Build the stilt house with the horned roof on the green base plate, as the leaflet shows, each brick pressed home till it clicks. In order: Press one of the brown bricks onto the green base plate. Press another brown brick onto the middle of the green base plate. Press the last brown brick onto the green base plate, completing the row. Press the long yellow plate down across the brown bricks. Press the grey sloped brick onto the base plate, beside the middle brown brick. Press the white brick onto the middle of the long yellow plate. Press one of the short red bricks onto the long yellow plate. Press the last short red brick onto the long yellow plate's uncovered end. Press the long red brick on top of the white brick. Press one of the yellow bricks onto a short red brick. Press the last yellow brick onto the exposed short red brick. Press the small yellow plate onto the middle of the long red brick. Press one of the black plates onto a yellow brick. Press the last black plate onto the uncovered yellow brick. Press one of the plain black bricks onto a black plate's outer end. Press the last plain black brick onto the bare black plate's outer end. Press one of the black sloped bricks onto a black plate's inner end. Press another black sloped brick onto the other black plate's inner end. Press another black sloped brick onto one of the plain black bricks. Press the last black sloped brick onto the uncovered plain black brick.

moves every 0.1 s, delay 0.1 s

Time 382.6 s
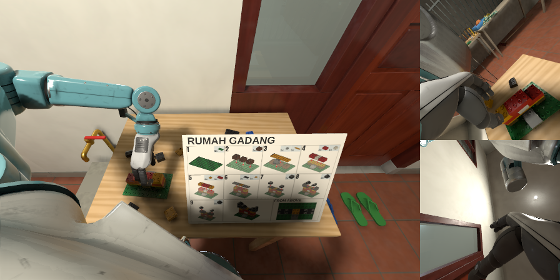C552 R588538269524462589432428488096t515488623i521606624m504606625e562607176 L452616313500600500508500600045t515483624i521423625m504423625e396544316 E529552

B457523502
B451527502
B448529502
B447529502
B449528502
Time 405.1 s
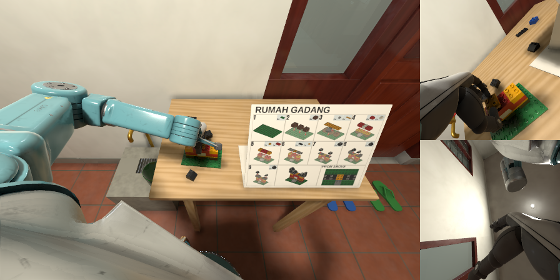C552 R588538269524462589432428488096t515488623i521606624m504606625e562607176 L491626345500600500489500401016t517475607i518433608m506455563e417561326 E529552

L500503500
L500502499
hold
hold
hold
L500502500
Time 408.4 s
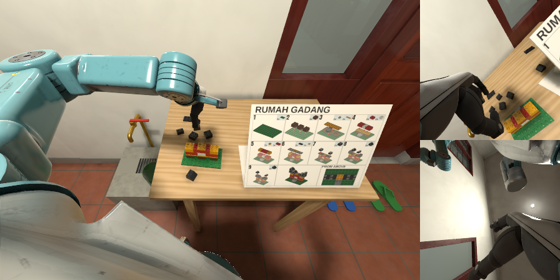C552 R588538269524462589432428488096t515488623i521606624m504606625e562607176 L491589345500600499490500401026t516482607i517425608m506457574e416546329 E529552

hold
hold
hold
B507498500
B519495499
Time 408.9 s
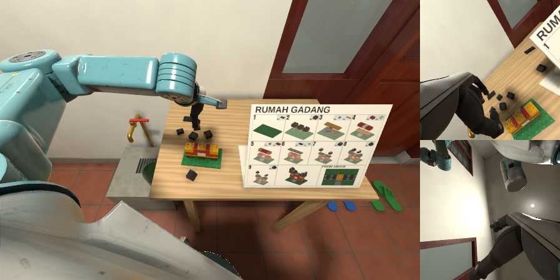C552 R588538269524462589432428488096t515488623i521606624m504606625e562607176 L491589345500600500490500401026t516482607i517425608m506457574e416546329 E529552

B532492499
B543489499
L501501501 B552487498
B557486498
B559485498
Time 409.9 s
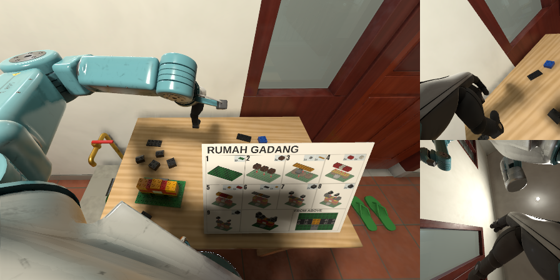C552 R588538269524462589432428488096t515488623i521606624m504606625e562607176 L491590345500600500490500401026t516482607i517425608m506457574e415546328 E529552

L499499499500500500500 B510497500
hold
hold
hold
hold
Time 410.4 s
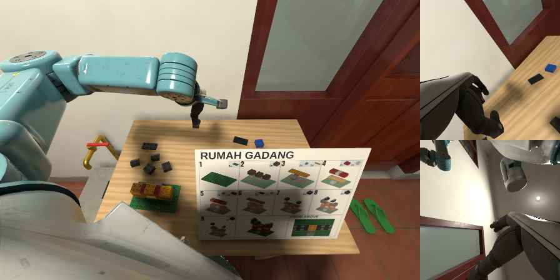C552 R588538269524462589432428488096t515488623i521606624m504606625e563607177 L491589345500600500490500401026t516482607i517425608m506457574e416546329 E529552

hold
hold
L511501506500501500500
L524502512500503500500
L534506517500504500500
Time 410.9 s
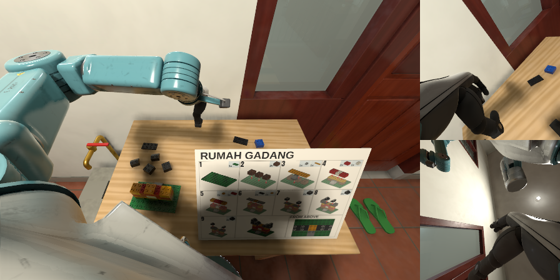C552 R588538269524462589432428488096t515488623i521606624m504606625e563607176 L495590347500600500489500401026t516482607i517425608m506457574e417546330 E529552

L539510520500504500500
L541515521500505500500
L540520521501505500500
L537526519501505499500e531509503
L535531518500505499500
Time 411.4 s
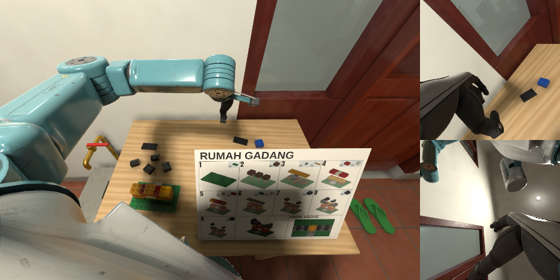C552 R588538269524462589432428488096t515488623i521606624m504606625e562607176 L517599358499600500479500402026t516482607i517425608m506457574e438552334 E529552

L531535516500506499500
L526540513501506499500
L521543511501505499500
L517544509501505500500
L512541507501504500500e514515494
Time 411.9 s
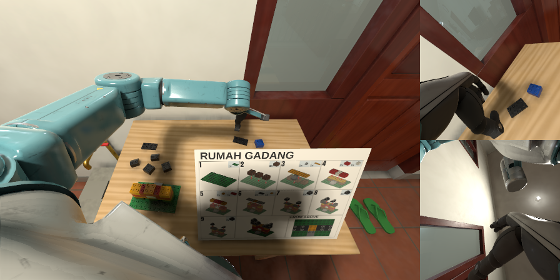C552 R588538269524462589432428488096t515488623i521606624m504606625e562607176 L529617365500600499471499404026t516482607i517425608m506457574e448559333 E529552

L508534504500503499500
L503519502500502499500
hold
L500500500
hold
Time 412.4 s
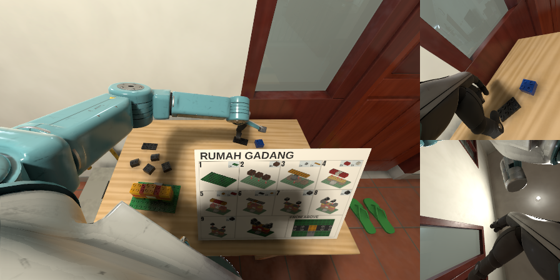C552 R588538269524462589432428488096t515488623i521606624m504606625e562607176 L532629366500600500467500406026t516482607i517425608m506457574e453564330 E529552

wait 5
L500513500
L500527500
L500534500
L500531500
L500525500
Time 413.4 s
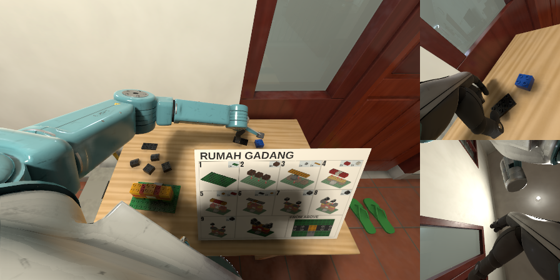C552 R588538269524462589432428488096t515488623i521606624m504606625e562607176 L532638367500600500467500406026t516482607i517425608m506457574e455569328 E529552

L500517500
L500509500
hold
hold
hold
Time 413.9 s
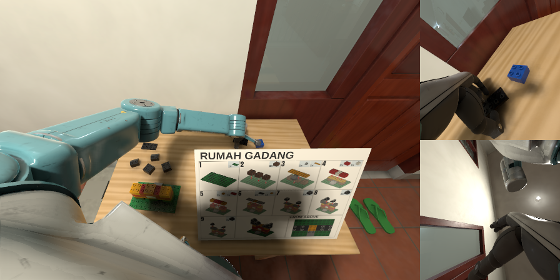C552 R588538269524462589432428488096t515488623i521606624m504606625e562607176 L532646366500600500467500406026t516482607i517425608m506457574e457573326 E529552

Lt501494500i500506500
Lt502489500i501511500
Lt500498499i500502499
Lt500503500i500501500
Li500502499
Lt500501499i501505499m500500498
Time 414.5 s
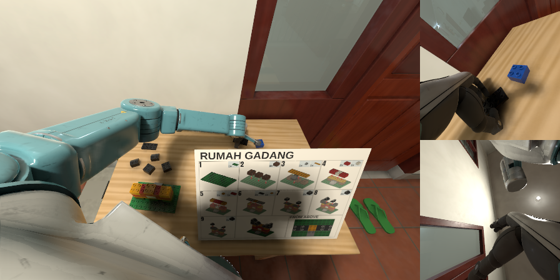C552 R588538269524462589432428488096t515488623i521606624m504606625e562607176 L532646366500600500467500406020t517478607i517431608m506457574e457573326 E529552

Lt500498500i500502500m500499500
Lt500495500i500502501m500500501
Lm500500501
Lt501495500
Lt500499499i500502499
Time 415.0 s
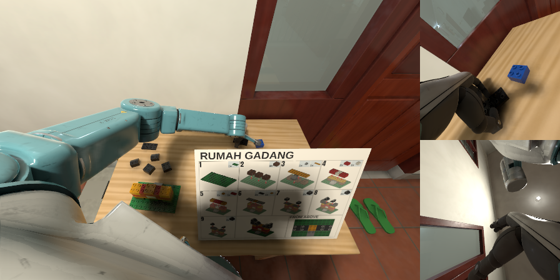C552 R588538269524462589432428488096t515488623i521606624m504606625e562607176 L532645366500600500467500406016t517476607i517434608m506456574e457573326 E529552

L500501500t500497498i501505497m500500497
Lt500496498i501506497
Lm500500497
L500502500m500500497
Lm500500497
L500501500
Lm500500497
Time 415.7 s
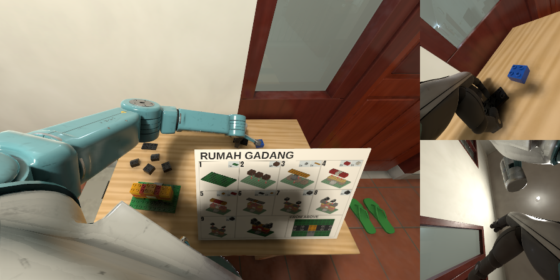C552 R588538269524462589432428488096t515488623i521606624m504606625e562607176 L532646367500600500467500406016t517475607i517433608m506456569e457573326 E529552

hold
Lm500500497
hold
Lm500500497
hold
hold
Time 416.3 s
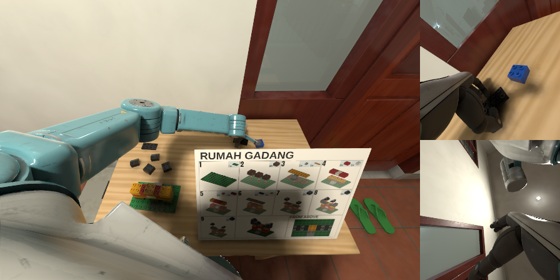C552 R588538269524462589432428488096t515488623i521606624m504606625e562607176 L532646367500600500467500406016t517475607i517433608m506456564e457573326 E529552

L500489500t500493497i501509496m500499499
L500478499t501492497i502510496
L500471500t500490496i502511495
L500472500
L500482500t500490496
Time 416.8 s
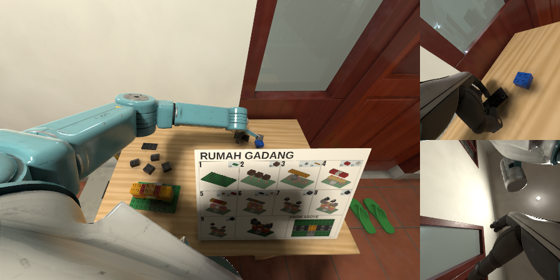C552 R588538269524462589432428488096t515488623i521606624m504606625e562607176 L532636366500600500467500406016t517475607i517434608m506455563e454570328 E529552

hold
hold
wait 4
L501500501
hold
L500500500
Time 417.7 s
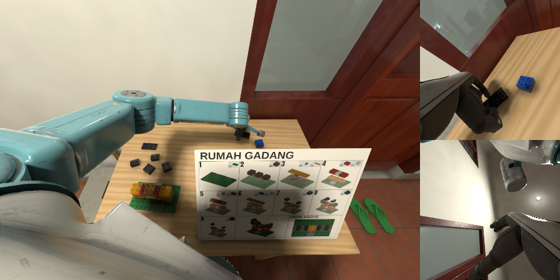C552 R588538269524462589432428488096t515488623i521606624m504606625e562607176 L532634366500600500467500406016t517475607i517434608m506455563e454568329 E529552

hold
B499500501
B492504505
B479510513
B465517522
B456521528
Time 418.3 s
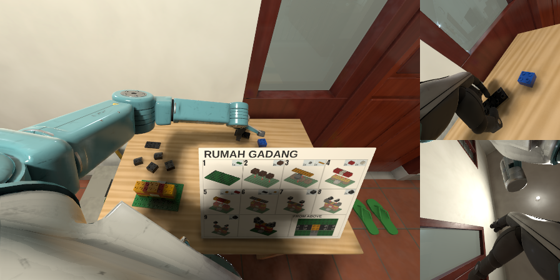C552 R588538269524462589432428488096t515488623i521606624m504606625e560607175 L532634366500600500467500406016t517475607i517434608m506455563e449568326 E529552

B453522529
B456520527
B465516522
B479510514
B492505506
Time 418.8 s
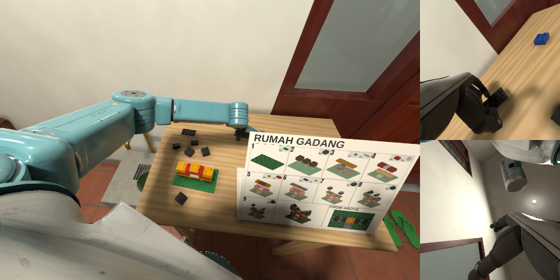C552 R589538269524462589432428488096t515488623i521606624m504606625e563607177 L532633367500600500467500406016t517475607i517434608m506455563e454568329 E529552

B495510508
L501501501 B489523518
B480535528
B476541533
B477540531
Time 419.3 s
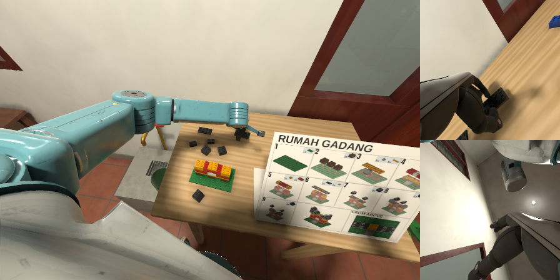C552 R588538269524462589432428488096t515488623i521606624m504606625e562607176 L532634366500600500467500406016t517475607i517434608m506455563e453568329 E529552

B482531524
B489517514
hold
hold
hold
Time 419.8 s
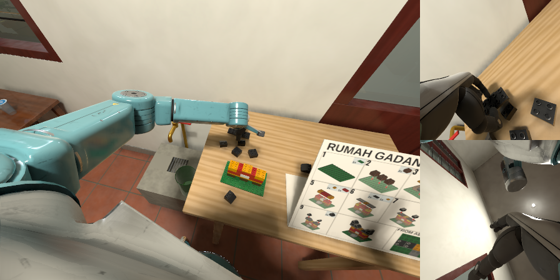C552 R589538269524462589432428488096t515488623i521606624m504606625e563607176 L532634366501600500467500406016t517475607i517434608m506455563e454568329 E529552

hold
hold
hold
hold
hold
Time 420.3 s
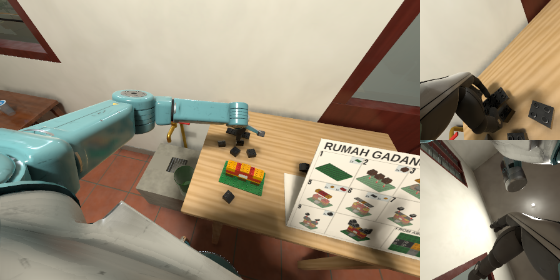C552 R588538269524462589432428488096t515488623i521606624m504606625e562607176 L532634366500600500467500406016t517475607i517434608m506455563e453568329 E529552

L502494490
L504489478
L505485467
L506483460500501500500
L507483457
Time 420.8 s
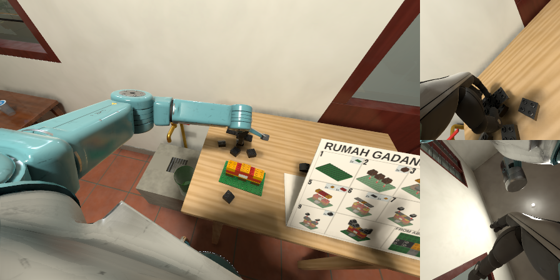C552 R588538269524462589432428488096t515488623i521606624m504606625e562607176 L534630358500600500467500406016t517475607i517434608m506455563e453568329 E529552

L508485456e508499500
L508487455e512499499
L508488454500501501500
L508490454
L508494456
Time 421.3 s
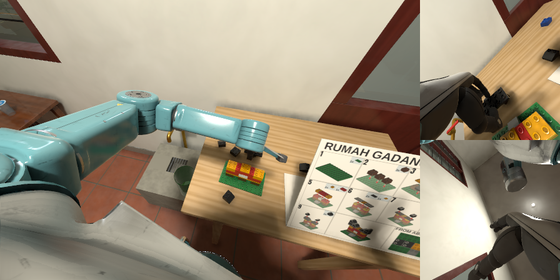C552 R588538269524462589432428488096t515488623i521606624m504606625e562607176 L538621332500600501466501406016t517475607i517434608m506455563e459569327 E529552

L506503465
L504510476
L502508488499501500500
L501503497
hold
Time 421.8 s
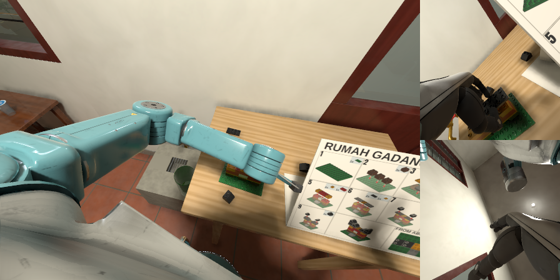C552 R588538269524462589432428488096t515488623i521606624m504606625e562607176 L540623319500600500465500406016t517475607i517434608m506455563e464573324 E529552

hold
L500506500500500499500
L499511500499501497500
L499510500
L500505501
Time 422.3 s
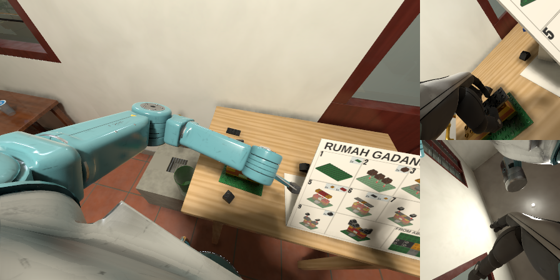C552 R588538269524462589432428488096t515488623i521606624m504606625e562607176 L540625319502600499464500407016t517475607i517434608m506455563e462574324 E529552

Lt500490495i502511496
hold
hold
hold
L499500499500500499500e498497502
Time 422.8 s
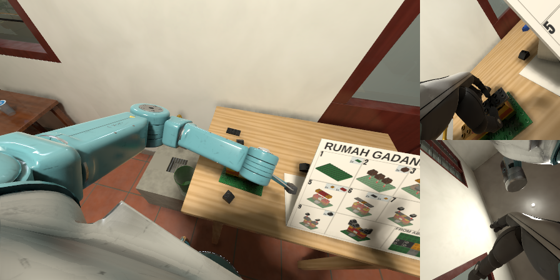C552 R588538269524462589432428488096t515488623i521606624m504606625e562607176 L540627319503600499464500407016t517475607i518433609m506455563e462575324 E529552

L499500499499500498500
hold
hold
hold
L500501500
L500504500
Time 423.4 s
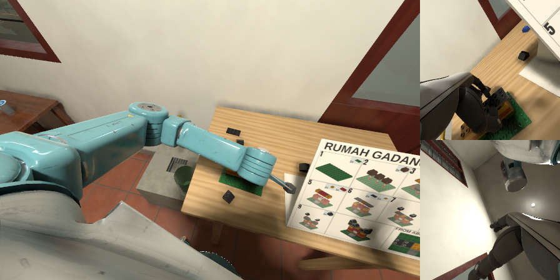C552 R588538269524462589432428488096t515488623i521606624m504606625e562607176 L540627318504600498464500407016t517475607i518433609m506455563e461574324 E529552

L500507500
L500508499
L500509499
L500510500
hold
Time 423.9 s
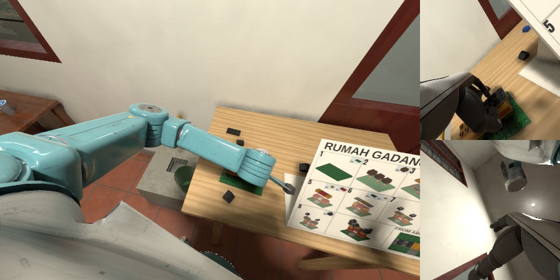C552 R588538269524462589432428488096t515488623i521606624m504606625e562607176 L540628319505600498464500407016t517475606i517433609m506455563e461575324 E529552

L500509500
hold
hold
hold
L500500500500500500500t500495498i501506498
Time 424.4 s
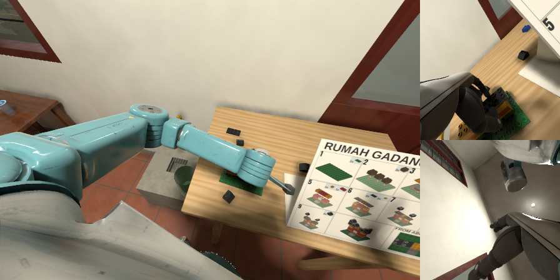C552 R588538269524462589432428488096t515488623i521606624m504606625e563607177 L541628319505600499464501407016t517475606i518433608m506455563e461575324 E529552

Lt501500500i500501500
L500500499t500501500i500499500
Lt500502500i500498500
Lt499503500i499497500
L500499500500500501500t499504500i499497500
